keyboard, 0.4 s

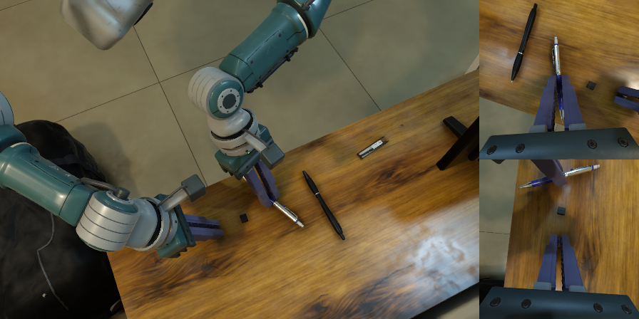R -70 657 200, 45 87 21, 42 0 -91, 6. L 22 649 255, 31 91 -28, -68 1 -74, 9. Camera 671, -4 89 45, 100 4 0

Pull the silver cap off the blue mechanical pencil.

R> z15 L> f6 z17
